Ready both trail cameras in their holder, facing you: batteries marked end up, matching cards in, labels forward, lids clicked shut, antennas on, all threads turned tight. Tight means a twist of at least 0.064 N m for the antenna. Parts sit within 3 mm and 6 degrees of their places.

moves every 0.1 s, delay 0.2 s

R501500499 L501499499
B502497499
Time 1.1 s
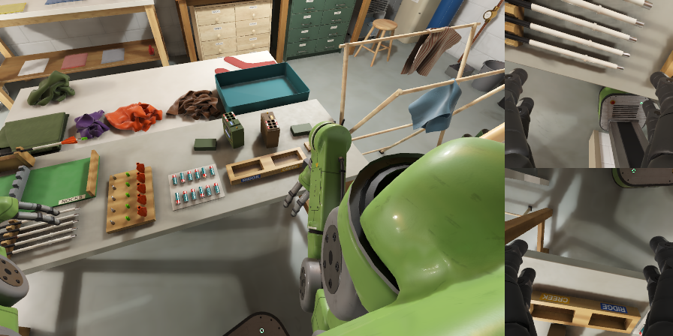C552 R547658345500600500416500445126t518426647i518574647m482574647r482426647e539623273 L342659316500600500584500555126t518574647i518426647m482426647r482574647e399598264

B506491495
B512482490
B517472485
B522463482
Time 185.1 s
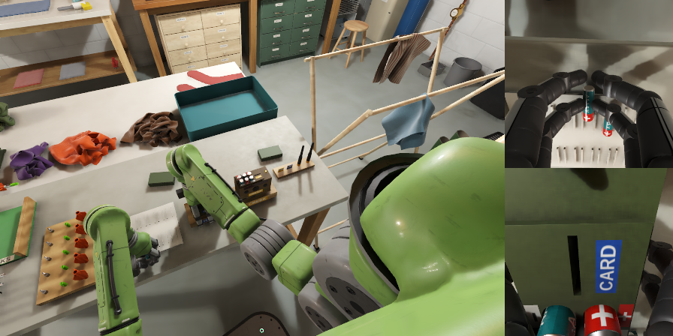C551 R459680347500600500540500408100t518442647i518558646m482558646r482442646e512626292 L422685305500600501409500460004t518510646i518490647m482489647r482511647e448636234

R500449499 Lm500496500r500505500
R497452503 L502501495500499500500m500500499r500501500
R491459509 L504504492r500498500
R481478521 L503504494m500502500
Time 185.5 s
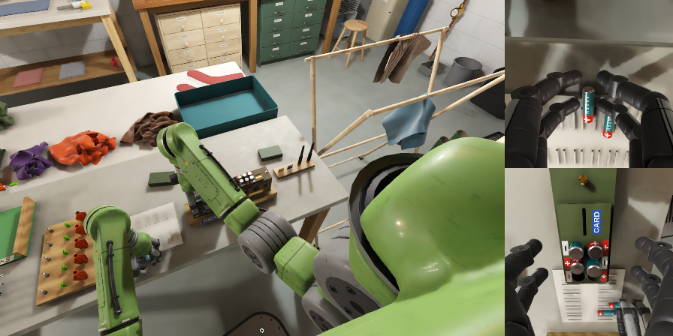C552 R458659347499600500540500408100t518442647i518558646m482558646r482442646e511618293 L422685305500600500409500459015t518516646i518485647m482482647r482518647e448636233

R474495529
R481501521 Lm500501500
R493501508
hold
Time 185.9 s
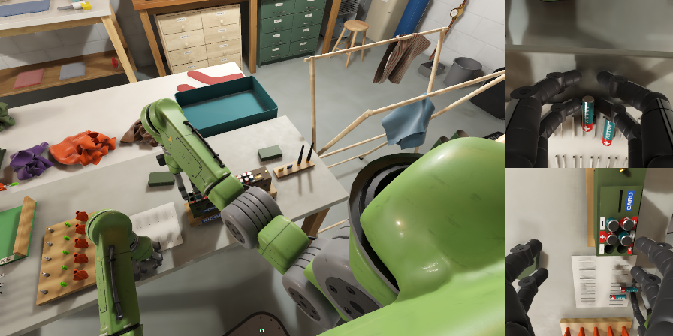C551 R450651357500600499540499408100t518442647i518558646m482558646r482442646e503608302 L423687303500600500409500459015t518516646i518484647m482484647r482516647e449637231

hold
hold
hold
R500500500 L500500501
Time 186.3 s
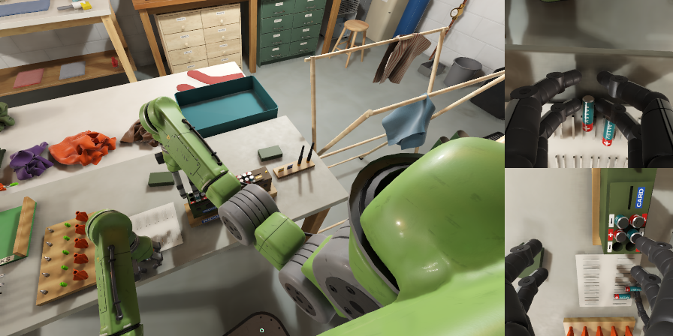C551 R449652357500600500540500408100t518442647i518558646m482558646r482442646e501608304 L423687303500600500409500459015t518516646i518484647m482484647r482516647e449637231

R500501500 L500500502
hold
hold
hold
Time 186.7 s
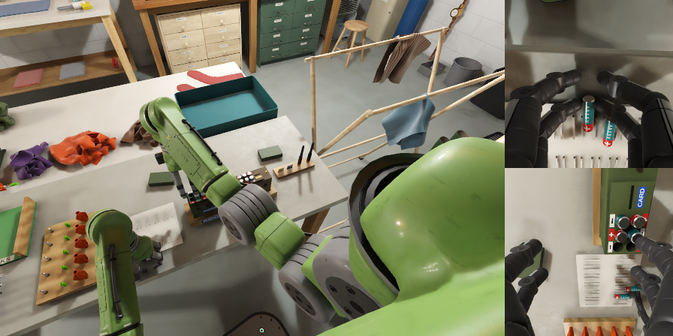C551 R449652358500600500540500408100t518442647i518558646m482558646r482442646e501608304 L423687303501600500409500459015t518516646i518484647m482484646r482516647e448637232

R501507500 Lt500496500i500504500m500504500r500496500
R501513500 Lt500497499i500505498m500504499r500495498
R501516500 Lt500495498i500509497m500508497r500491497
R501518499 Lt500496498i500508497m500509497r500492497
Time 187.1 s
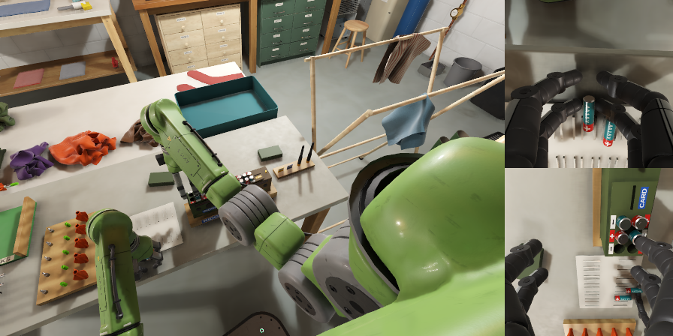C551 R449654358500600500540500408101t518442647i518559646m482558646r482442646e501609304 L423687303501600500409500459012t518514646i518486647m482485646r482515647e448637232

R501515499i500496502 Lt500496499
R502510498 L499496503500499500500t500498500r500493498
R505495497501501502500i500493504 L502476510500496497500
R510481497502501504500i500492504 L505455520499493493500
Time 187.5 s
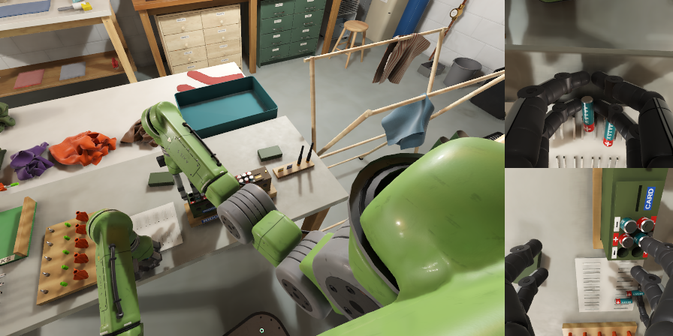C551 R449656359501600498540498409105t518442647i518563644m482558646r482442646e500610306 L423687304501600500409500459000t518509644i518494644m482486646r482512646e448637233

R526485496500500508500i500496501 L509451530497490488500
R542499492497500511500i500500499 L513455539496487484500
R549509491496500512500i500502499 L516458543496486483500
R546510492496500511500 L516458544496486483500
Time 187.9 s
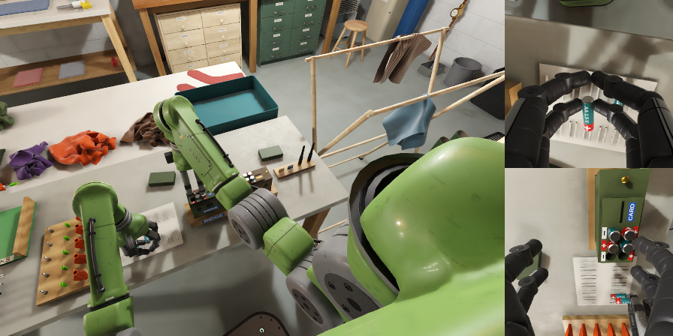C552 R457652356494600497540499408098t518442647i518556648m482558646r482442646e507610302 L426670313515599497415511448000t518509645i518494644m482486646r482512646e445627242

R528507495497500507500 L514459543496485482500e481451542
R509502498498500502500 L513461542496484481500
L512467537496483479500
L511474530496482478500
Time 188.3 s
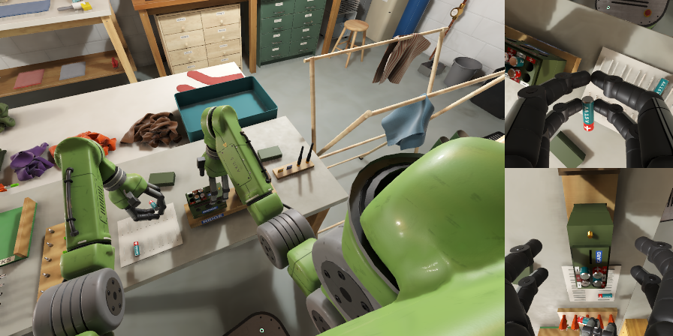C552 R471657354480598492540501408100t518442647i518558647m482558646r482442646e520619295 L433653333541591497434527430000t518509645i518494644m482487646r482512646e436608261

L510482519496480477500e484493510
L510491509495480476500
R501499497 L510497502495480476500
L509500498495480476500
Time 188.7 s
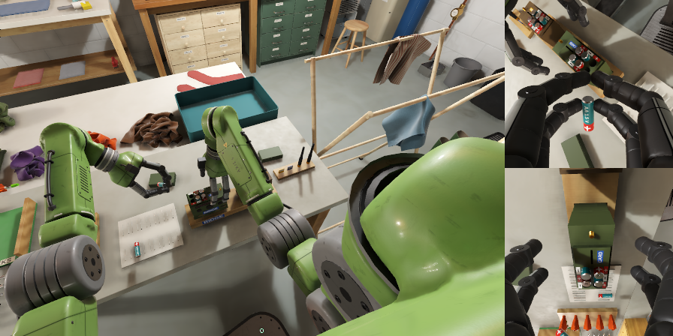C552 R472657353481598492540500408100t518442647i518558647m482558646r482442646e521618294 L439642345569573505468537413000t518509645i518494644m482487646r482512646e429596270

L508503496495480476500
L507503497495480476500
L508503496495481476500
L509503496495481476500
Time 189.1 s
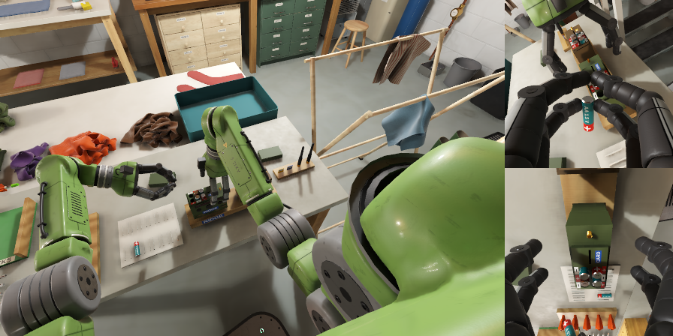C552 R471657353481598492540500408100t518442647i518558647m482558646r482442646e521618295 L443642346586545524509534406000t518509645i518494644m482487646r482512646e427603264

L510502496495480476500
L511503497495481477500
L516508501495483478500
L519512504496485481500
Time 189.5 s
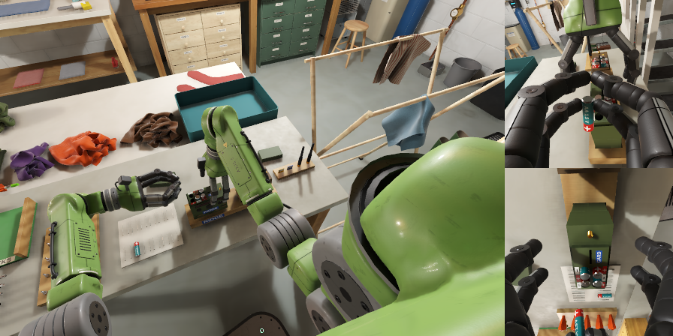C552 R471657353481598492540500408100t518442647i518558647m482558646r482442646e521618295 L447642345586517548546516413000t518509645i518494644m482487646r482512646e431613252

L512509503498491489500
hold
hold
hold
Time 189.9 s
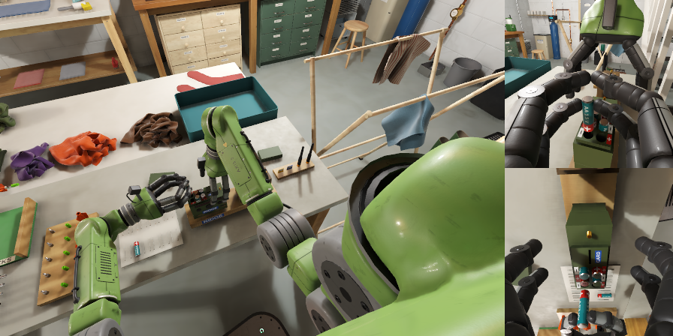C552 R471657354481598492540500408100t518442647i518558647m482558646r482442646e521618295 L452645348578501562562500422000t518509645i518494644m482487646r482512646e438620244

L501499499
hold
hold
R501498498
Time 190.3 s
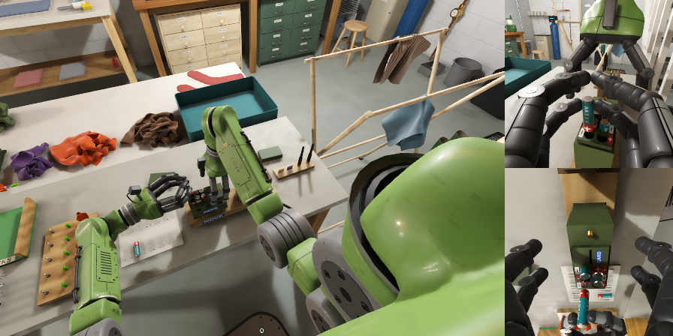C552 R471657354481598492540500408100t518442647i518558647m482558646r482442646e521618295 L452645348578501562562500422000t518509645i518494644m482487646r482512646e438621244

hold
R501499499
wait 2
L501501498501500501500
L501503497502500502500
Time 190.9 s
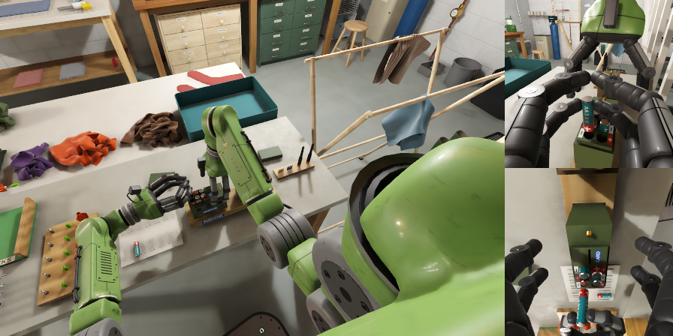C552 R472656354481598492540500408100t518442647i518558647m482558646r482442646e521618295 L452645348578501562562500422000t518509645i518494644m482487646r482512646e438620244

L501503497502500502500
L501503497502500502500
L501503498
L501503499
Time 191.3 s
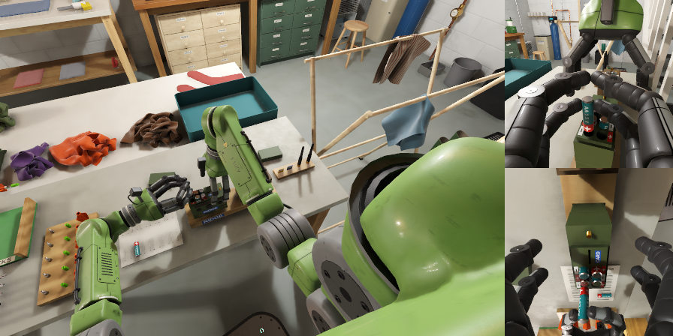C552 R472656353481598492540500408100t518442647i518558647m482558646r482442646e521618295 L452646347578502562562503422000t518509645i518494644m482487646r482512646e438621243

L501503499
L500503499
L500502499
hold
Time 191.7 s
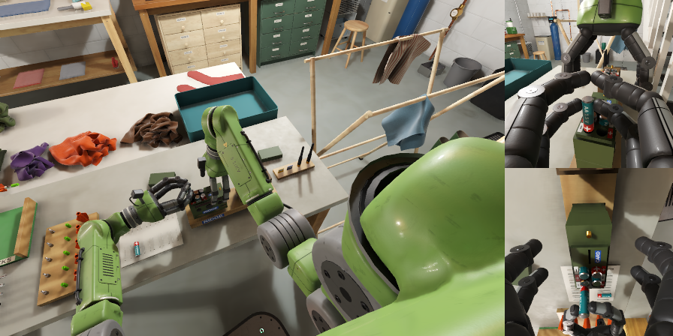C552 R472656354481598492540500408100t518442647i518558647m482558646r482442646e521618295 L453648347578502562562504422000t518509645i518494644m482487646r482512646e438622244

hold
Li500499500m500506497r500494497
Lt500503501i500495502m500502499r500498499
Lt500507502i500490503m500498500r500503500
Lt500508502i500489503m500496501r500505501
hold
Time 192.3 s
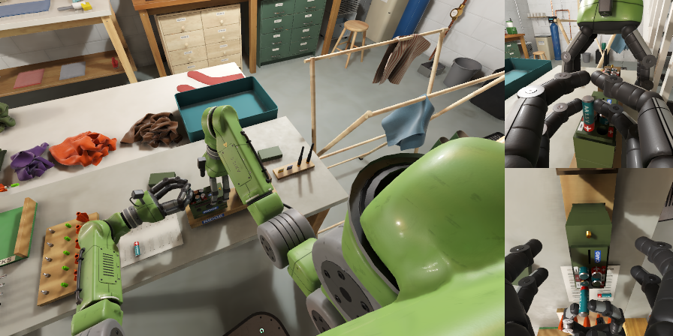C552 R471656354481598492540500408100t518442647i518558647m482558646r482442646e521618295 L452649347578502562562504422000t518509645i518493644m482486646r482513646e438622244

Lm500497500
Lr500501500
hold
hold
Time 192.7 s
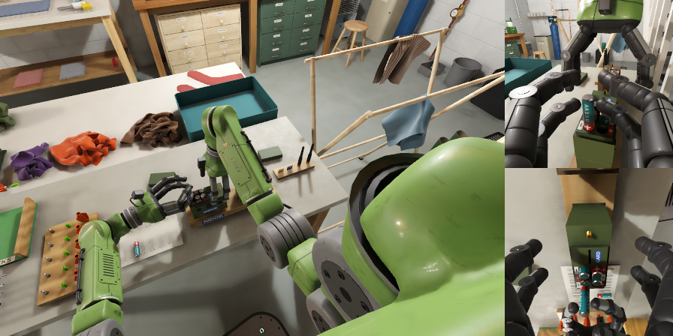C552 R472656353481598492540500408100t518442647i518558647m482558646r482442646e521618295 L453649347578502562562504422019t518517647i518483647m482483647r482517647e438622244

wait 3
Lm500501500
hold
L496498496499499500500
L488496490497497501500
L484495491491493502500
L487494498482488504500
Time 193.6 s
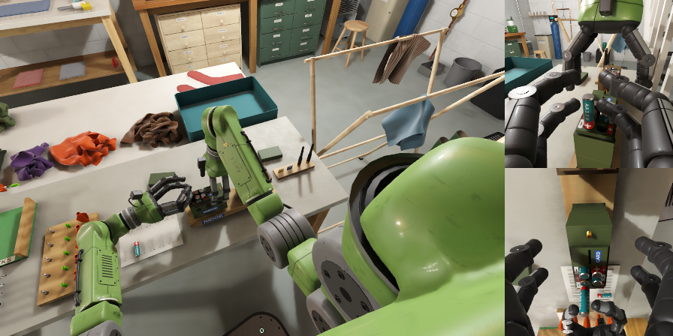C552 R472656353481598492540500408100t518442647i518558647m482558646r482442646e521618295 L451648346578503563563503422019t518517647i518482647m482483646r482517647e438622243

L489493503477484505500
L490492505476482506500
L491493506476482506500e511486490
L490493506475482506500e508492497
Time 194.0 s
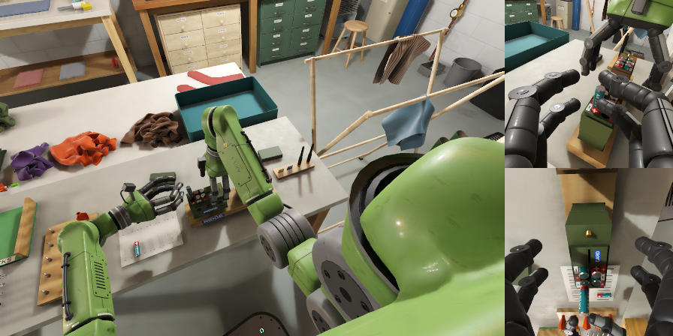C552 R472656354481598492540500408100t518442647i518558647m482558646r482442646e521618295 L445647346563526573577488437019t518517647i518482647m482483646r482517647e442618235

L489494506475482506500e504494505
L489495505475482506500e502494512
L487497501475482506500e500493517
Re500500501 L485502496475481506500e500493519
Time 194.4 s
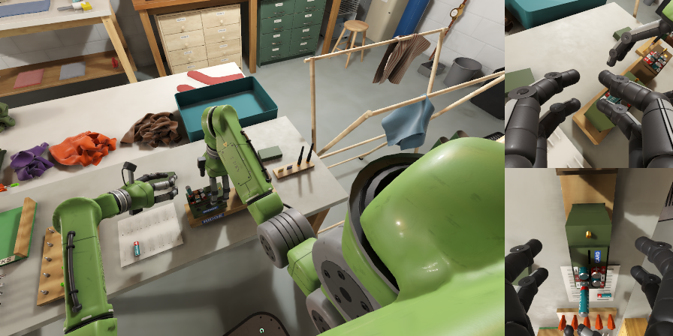C552 R471656354481598492540500408100t518442647i518558647m482558646r482442646e521618295 L439645349540558571592477467019t518517647i518482647m482483646r482517647e445613233

L482511486476482506500e500492514
L478522473478484505500e500497505
R489507494502500496500e499499501 L476531464480486505500e500505498
R468520486504500490500e493498498 L476535459482487504500e500508493
